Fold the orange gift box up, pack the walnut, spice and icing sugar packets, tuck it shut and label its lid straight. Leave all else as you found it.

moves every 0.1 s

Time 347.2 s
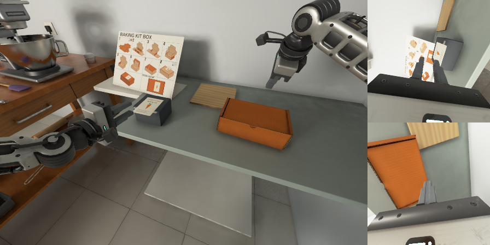C540 R576557371508592539540461583000e602533289 L457567351544510589496599491024e377536264 E506540

hold
hold
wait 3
L503517506
R501500501 L505533511500501500500
L508531515
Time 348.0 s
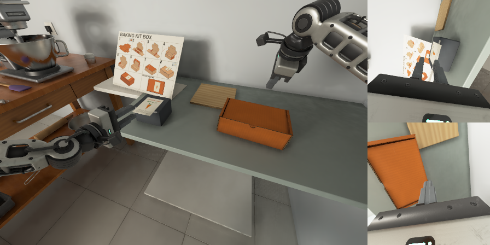C540 R577557371508592539540461583000e602533289 L458574354545510589496599491024e379538269 E506540

L508519516
L509509517
L508504516e509499517
L505501509
L501500503
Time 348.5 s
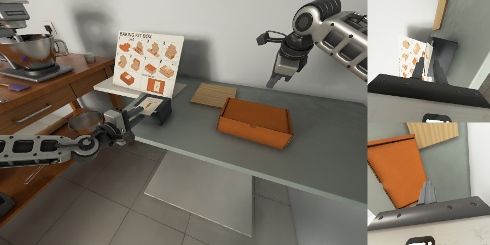C540 R577557371508592539540461583000e602532289 L462578361545510589496600491024e384540278 E506540

hold
L500500500500500500476
hold
hold
hold
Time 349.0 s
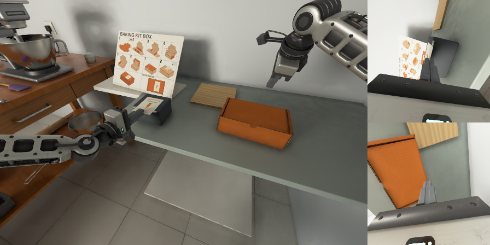C540 R577557371508592539540461583000e602532289 L462578362545509589496600491000e384540278 E506540

hold
hold
L498496497
L497489494
L496478492
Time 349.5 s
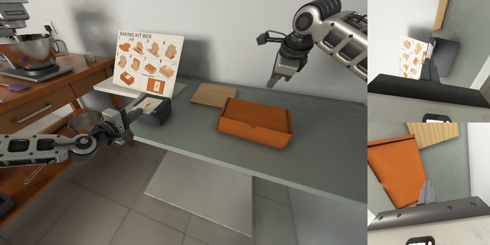C540 R577557371508592539540461583000e602532289 L462577361545510589496600491000e383539276 E506540

L497471492
L500468493
L506468494
R501500500 L520478496500501500500
R502501500 L535490499e515493529
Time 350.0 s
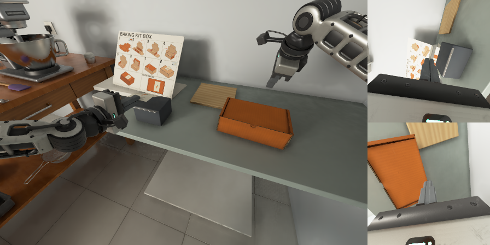C540 R577557371508592539540461583000e602532289 L465561357545510589496599491000e381534273 E506540

R502501500499501500500 L546498502500502500500e524495541
L550501502e530498543
R499500500500500500500 L550502502500501500500e535500542
L551501502500501500500e539500540
L551500501500502500500e541501535
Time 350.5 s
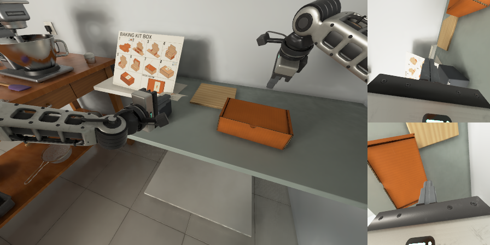C540 R577557371508592539541461583000e602533289 L491561358548510587495599491000e398533295 E506540

L551501501500502500500e543501531
L551501502e545501528
L551501502500501500500e547501524
L551501501500502500500
L550501501500502500500
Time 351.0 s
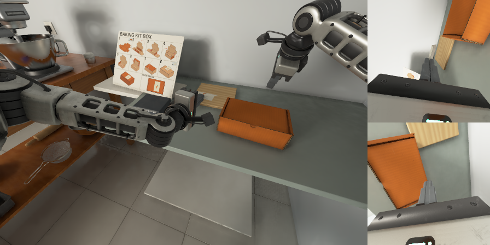C540 R577557371508592539541461583000e602532289 L516561359550510586495599491000e422534310 E506540

L550501501
L551502499500502500500e549502509
Re501499499 L551503495
L549504491
L548505486
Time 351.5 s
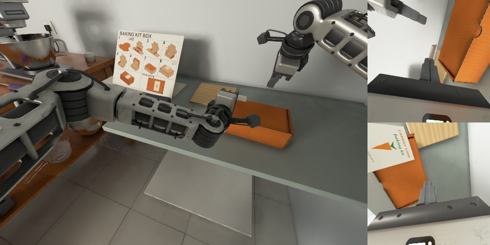C540 R577556371508592539541461583000e602532289 L546562358552510585495600491000e449536314 E506540

L546509482
L546509481
L542508481
L526504487
hold
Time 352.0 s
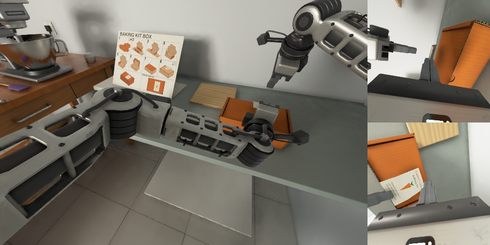C540 R577557371508592539541461583000e602532289 L568566349552510585495599491000e470542310 E506540

L500500500
hold
R501502500 L500502500
R500514499497500501500 L500509500
R499526498494499502500 L500518501e502507498
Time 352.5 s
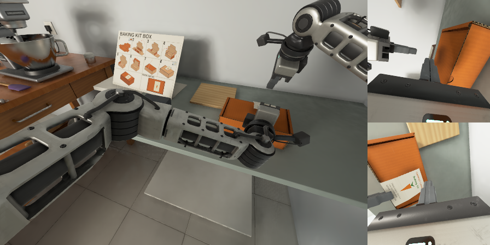C540 R577559371508592537541463583000e602533289 L568568349552510585495599491000e470543309 E506540

R498533498493499503500 L501522501e503509497
R499532497493500504500 L500520501e502510497
R499530497494500503500 L500513500
R499526499495499502500 L500505500
R499523500
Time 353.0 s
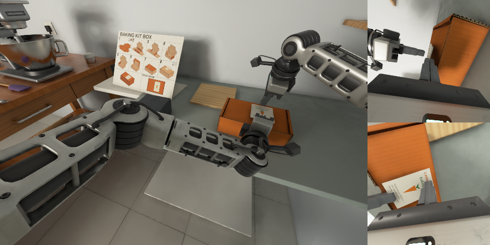C540 R577576370502596526541475588000e601539290 L568576350552510585495599491000e471548308 E506540

R500519500
R501511500
hold
hold
L500497500500500500513
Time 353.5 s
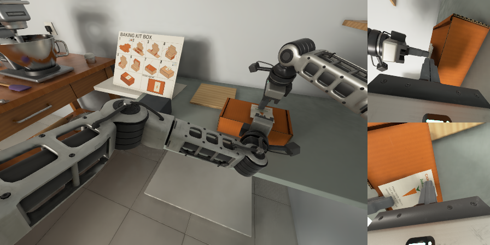C540 R577579370502596526541475588000e601541290 L569576350552510585495599491000e472548308 E506540

L499495498
L494495490
L487497483499500501507
L481494494498500502500
R501507500 L477490509495500503510
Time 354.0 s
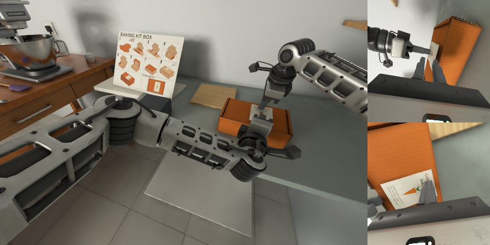C540 R577579370502596526541475588000e601541290 L564574346553512584494599490020e467546310 E506540

R501498500 L473489520493500505500e470477510
R500490497 L470489524491500506510e467473509
R493490483 L469489526489500507500
R486497470e518503485 L470489527488500507510
R490510477 L472492528488500508500
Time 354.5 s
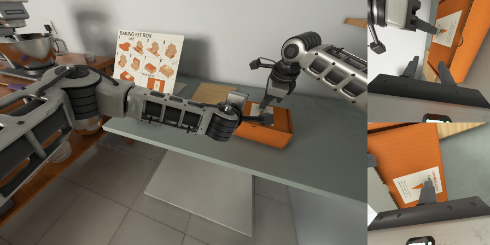C540 R574576363502597526541475588000e605541287 L548567358550532580483595473050e450532314 E506540

R497518491 L473495529488500508510
R500514499 L476497528487500508500
R500507500 L479497526487500508510
R500498500 L483499523486500509500
R499490497 L485500520487500508500
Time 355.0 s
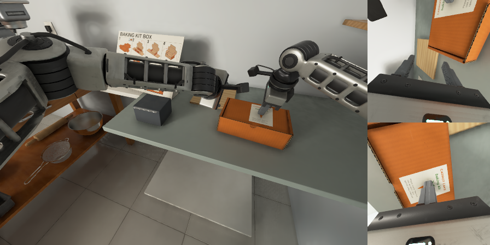C540 R573579361502596526541475588000e606542286 L536565371544555571471584454070e444520313 E506540

R493490484 L492500510492500505500
R487497471 L497501502
R490510477
R496518492
R499514500
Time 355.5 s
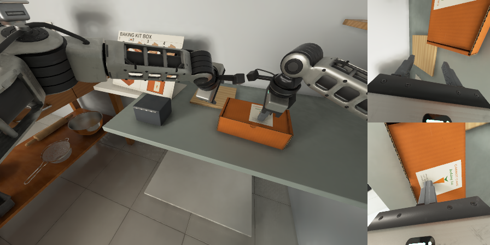C540 R569579352502596526541475588000e610544282 L533565374541564565466577446070e444519313 E506540

R500507500
R500498500
R501489503
R508485519
R515489535
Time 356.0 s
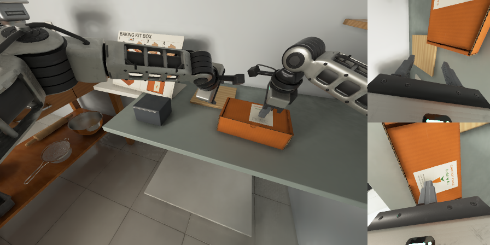C540 R570576355502597525541476588000e608542284 L533565374541564565466577446070e444519313 E506540

R519498543
R519505540
R512512525
R504517510e496504502
R501513502e501503499
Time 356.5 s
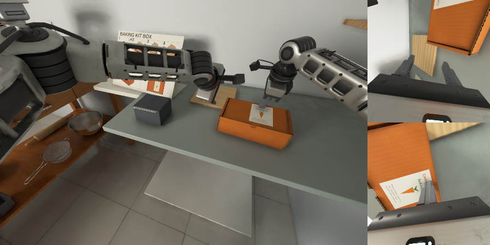C540 R577579371502597525541476588000e600541290 L533565374541564565466577446070e444519312 E506540

hold
R500509500
hold
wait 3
L501501502
L501501503
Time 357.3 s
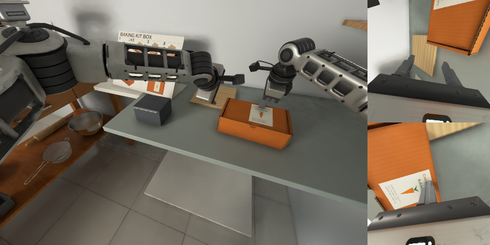C540 R577579371503596526541475588000e600541290 L533565375541564565466577446070e445519313 E506540

hold
hold
hold
R502489497501500500510
R505471493503501500527
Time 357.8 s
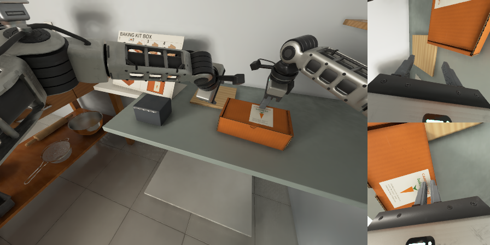C540 R578575370503596527541474587024e601540289 L533566375541564565466577446070e445519312 E506540

R513467483509502499500
R519476472514502497521
R522484467517502496500
R522484467517502496522
R521484467517502496500
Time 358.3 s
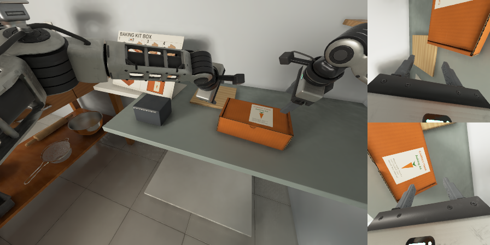C540 R588563355510585552542449575070e619540272 L533565375541564565466577446070e445519312 E506540

R520485469516502496500
R513491481509501498500
R504497494
R500501500500500500500
hold
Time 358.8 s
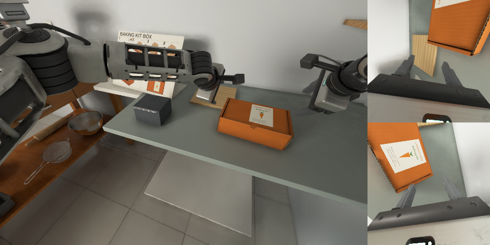C540 R593560348513577562542439568070e626539258 L533566375541564565466577446070e445519312 E506540

R500500500
hold
hold
hold
hold
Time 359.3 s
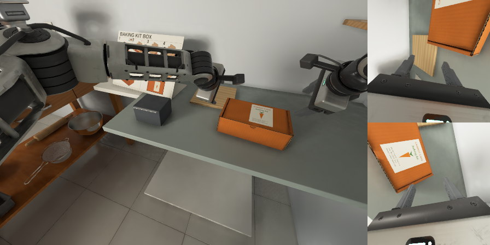C540 R592560348513578562542439568070e626539259 L533566375541564565466577446070e445519312 E506540

hold
hold
hold
hold
hold
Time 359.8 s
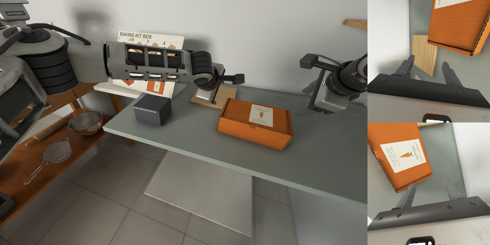C540 R592560348513578562542439568070e626539259 L533566375541564565466577446070e445519312 E506540

done
